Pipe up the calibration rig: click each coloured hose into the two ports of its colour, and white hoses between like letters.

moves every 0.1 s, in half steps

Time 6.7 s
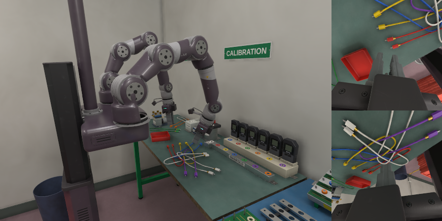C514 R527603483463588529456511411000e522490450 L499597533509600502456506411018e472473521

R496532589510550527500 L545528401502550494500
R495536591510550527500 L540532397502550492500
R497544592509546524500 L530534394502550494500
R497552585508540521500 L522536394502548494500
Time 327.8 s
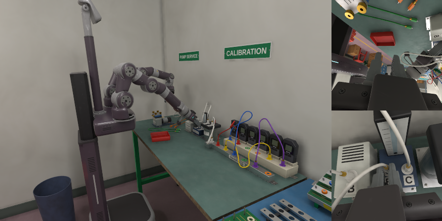C514 R551616589563569534546502411012e468533540 L493580631486576437598500478023e444519633

R495520496e511504506
R496526494499500504500
R494530494498500508500
R494536494
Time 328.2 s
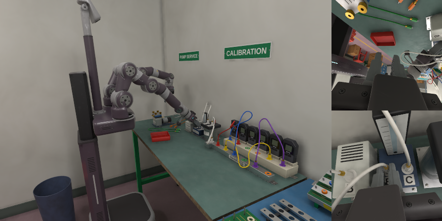C514 R551617589563569535546503411012e469534540 L493580631486576437598500478023e444519634

R494540494495500509500
hold
hold
R494522494498500506500
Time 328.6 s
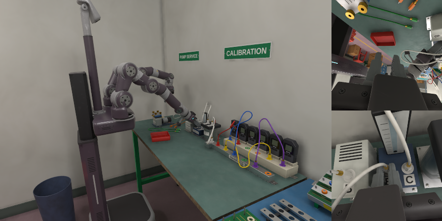C514 R551618589564569535546502411012e469534541 L493580631486576437598500478023e444519633

R495512496499500504500
R497502497499500502500
R498496499501500498500
R498494499
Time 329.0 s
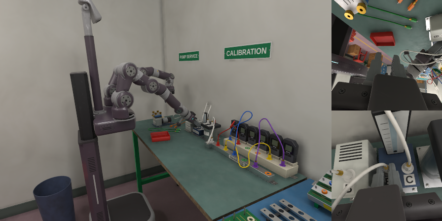C514 R551618589564569535546502411012e468534540 L493580632486576437598500478023e444519633

hold
hold
L508518494
L520540490
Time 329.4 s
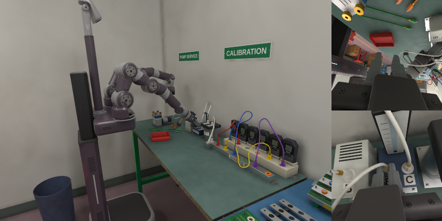C514 R551618589564569535546502411012e468534540 L495583631486576437598500478023e445520633

L532564485
L537580483
L537588483
L534592486
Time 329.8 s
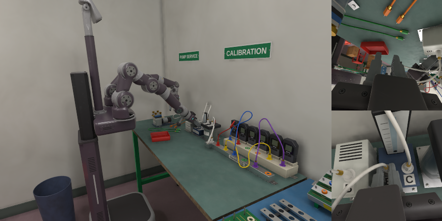C514 R551618589564569535546502411012e468533540 L503601628485576437598501478023e452532634

L531594489
L525590494e533576509
L516574497
L509554499
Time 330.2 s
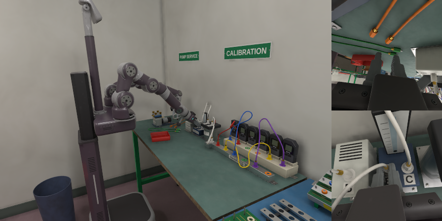C514 R551618589564569535546502411012e468533540 L508618627485576437598501478023e459548635

L504526499501500498500
hold
hold
hold
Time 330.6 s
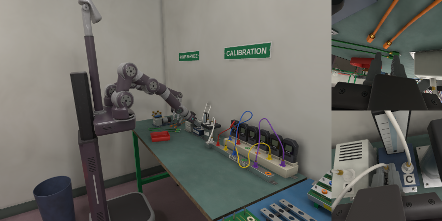C514 R551618589564569535546502411012e468533540 L509621627486576437598500478023e459552635

R500494500501500498511
hold
hold
hold
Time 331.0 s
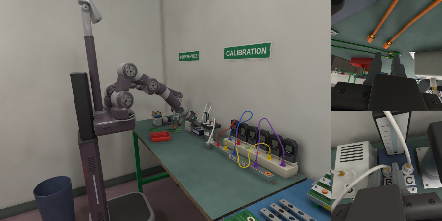C514 R551617589564568535546502411023e468533540 L509621627486576437598500478023e459552635

R495498496
R480480489
R463456479
R447428470
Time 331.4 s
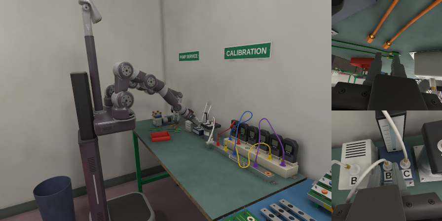C514 R546611586564568535546502411023e465527539 L509621627486576437598500478023e459552635

R442408466
R454404472495506496500
R471408478489514494500
R481418462481522494500
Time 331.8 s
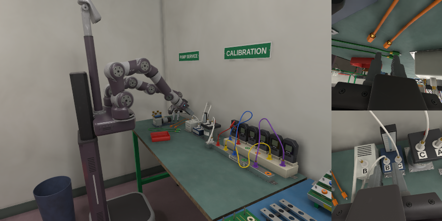C514 R537590581569567528540496408023e458505536 L509620627486576437598500478023e459552635

R485432430473530493500
R482448400465536497500
R479466384460538506500
R475482382460538519500
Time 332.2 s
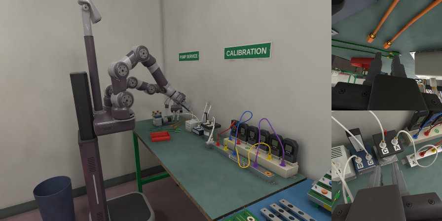C514 R533580560571570493517473405023e457488537 L508620627486576437598500478023e459552635

R470492381463536528500
R463498381472532535500
R459500381481528540500
R454502382488524542500
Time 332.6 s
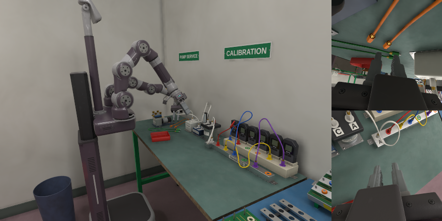C514 R526580535546582466506459409023e459481533 L509621627486576437598500478023e459552635

R453504386498518546500
R453506388506514546500 L497506495
R455506388513512542500e509494471 L497524491500502500500e508508496
R452506390522508537500e505490441 L497536484503504499500e510510495
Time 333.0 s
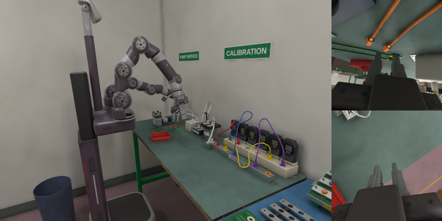C514 R516582511514594470509468406023e460477523 L508624626485576437597500477023e460553635

R450504395531504529500 L495534484
R448504397533502521500 L494526485
R448506397534500513500 L494520485500500500500
R457506408529498507500 L495514490
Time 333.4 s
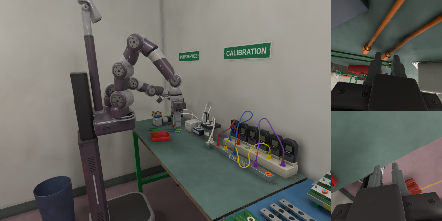C514 R506583489501600495512494401023e459475509 L508630623485577438597500476023e461555633

R470504425518498504500 L496510494
R485502451 L499504497
R492500479500500500500
R496498494500500500500
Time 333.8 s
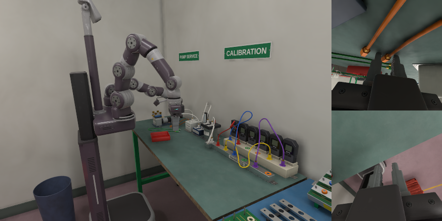C514 R503584480500600500513500401023e459476502 L508631622485577438597500476023e461556633

hold
hold
L498498499500500500477
hold
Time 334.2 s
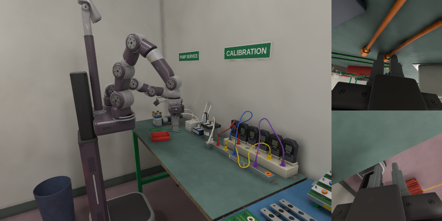C514 R503584480500600500512500401023e459477502 L508631622485577438597500476014e461556633

hold
hold
L497486501498498499500
L497460501496494501500
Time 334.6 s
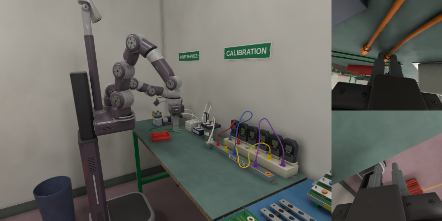C514 R503584480500600500512500401023e459477502 L508629622485576437597500477014e461555633

L499428502492488504500
L501400503488478511500
L501386503485468514500
L503382503484462518500
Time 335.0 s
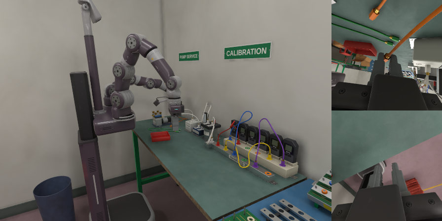C514 R503584480500600500512500401023e459477502 L509608623493570429600506496014e458540635

L502388501483458520500
L502394501482454522500
L502396501481454521500
L502400501481454521500
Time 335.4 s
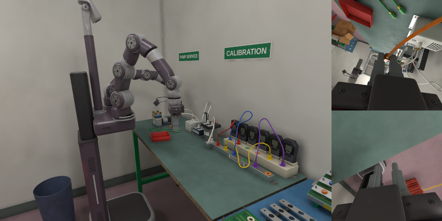C514 R503584480500600500512500401023e459477502 L510585623509560421593523528014e452524637

L501400498478454522500
L499402497478456522500
L499404496478456522500
L499402496475456524500
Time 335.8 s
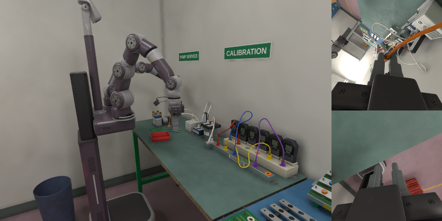C514 R503584480500600500512500401023e459477502 L511564622528550418573545552014e443509635

L499400496474456523500
L497404495474458523500
L497404495472458522500
L496402494470458522500
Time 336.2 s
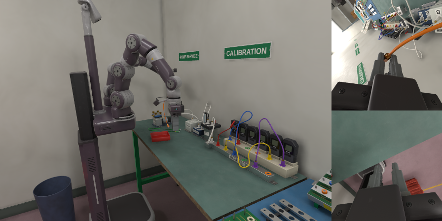C514 R503584480500600500512500401023e459477502 L511543621547540421544567560014e433496630

L496402492470460522500
L497404491468460521500e449458464
L496402486467460519500e444462459
L495402482465464518500
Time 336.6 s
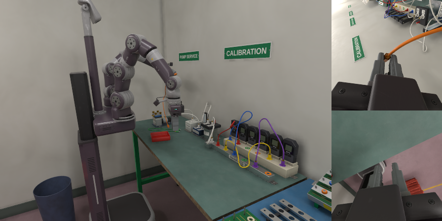C514 R503584480500600500512500401023e459477502 L511523618564531430515585551014e421486622

L495402475465466516500
L496406467463466515500
Re500502500 L495410452464470513500e443456450
Re500504500 L496414434467476510500e446454453
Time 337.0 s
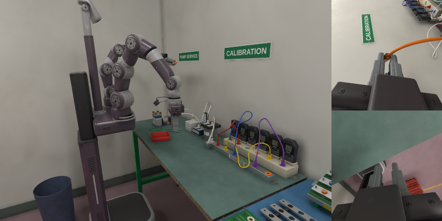C514 R503584480500600500512500401023e459477502 L511503610577522440495596528014e409477612

Re500504500 L498426417470482509500e449462456
L501446401475490506500
L504464390482496505500
L508474385486498504500
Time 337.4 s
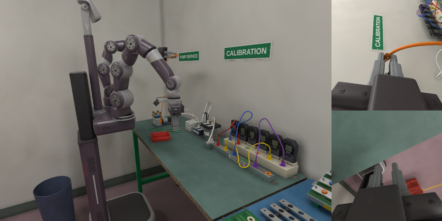C514 R503584480500600500512500401023e459477502 L512492587581516443488599511014e399472604

L511482384490500505500
L513488384492500504500
L515494385493500502500
L517496384493500502500
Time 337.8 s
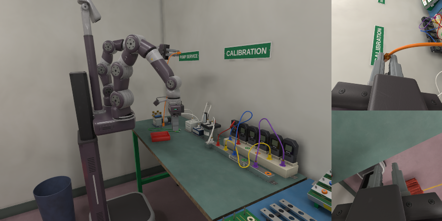C514 R503584480500600500512500401023e459477502 L516490562581514443486599504014e399472602

L520500382495500503500
L522502383495502503500
L520504395497502501500
L513504422
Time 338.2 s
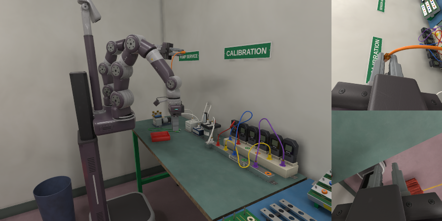C514 R503584480500600500512500401023e459477502 L521490538581515443483599502014e408474597

L507502454498500499500
L502500482
hold
hold
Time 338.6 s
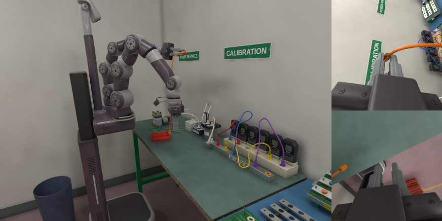C514 R503584480500600500512500401023e459477502 L521491534581514443483599501014e410475594

hold
hold
hold
L499496504
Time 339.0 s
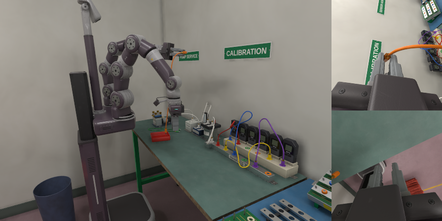C514 R503584480500600500512500401023e459477502 L521491534581514443484599501014e410475594

hold
hold
hold
hold
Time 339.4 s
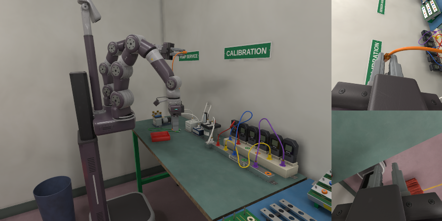C514 R503584480500600500512500401023e459477502 L522491534581514443484599501014e411475594

hold
hold
hold
hold
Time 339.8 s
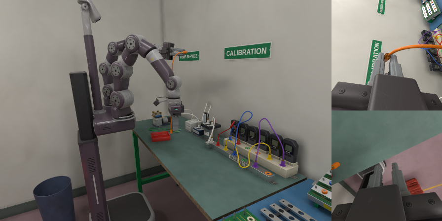C514 R503584480500600500512500401023e459477502 L522491534581514443484599501014e411475594

B500499500
B500493500
B500485500
B500477500
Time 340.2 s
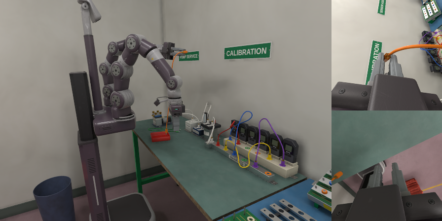C514 R504583477500600500512500401023e460477499 L523490531581514443484599500014e412475592

B500469500
B500462501
B500455501
B500449500
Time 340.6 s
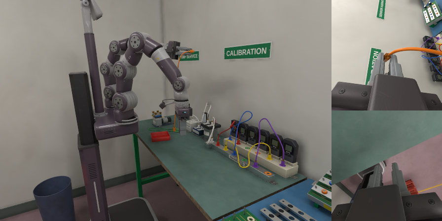C514 R512583460500600500513500401023e467477485 L530490515581514443484599501014e418475577

B500444500
B500440501
B500435501
B500434500
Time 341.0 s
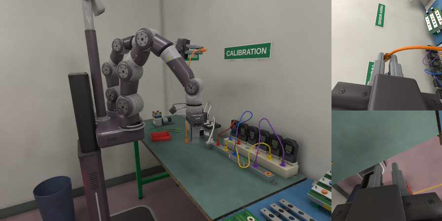C514 R523584436500600500513500401023e477477461 L542491490581514443484599501014e429475553

B501433500
B501432501
B500433501
B500434501
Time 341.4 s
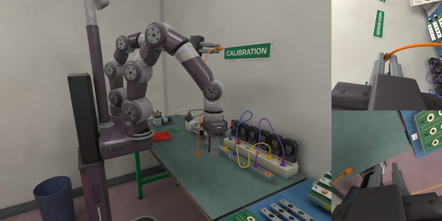C514 R536584409500600500513500401023e490477434 L554491463581514443483599501014e441475527

B500436501
B500439500
B500446500
B500450500
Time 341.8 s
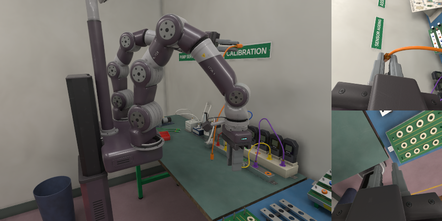C514 R546584385500600501513501401023e501477411 L565491440581514444483599501014e452475503

B500456501
B500462501
B500470500
B500478500
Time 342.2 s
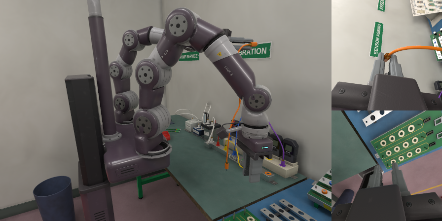C514 R553584372500600500513500401023e507477395 L571491426581514444483599501014e459475487

B500486500
B500494500
L496498505
hold
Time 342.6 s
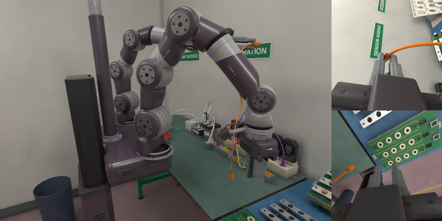C514 R553583370500600500513500401023e509477392 L572491425581514444484599501014e460475484

hold
hold
hold
hold
